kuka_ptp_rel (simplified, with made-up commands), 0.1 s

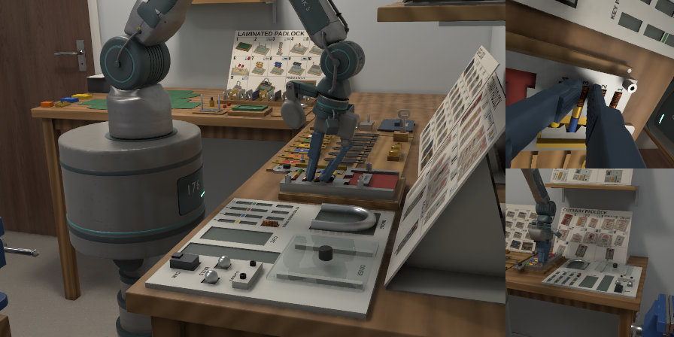R joints 7 35 112 -2 46 -95, 474 -59 47, -23 0 -97, -97 0 23, 12. Torso joints 210. Base. Camera 748 -1232 423, -32 90 -29, 95 32 -3

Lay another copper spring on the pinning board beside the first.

PTP_REL {A1 -0.01, A2 0.28, A3 -0.50, A4 0.01, A5 0.24, A6 0.00}
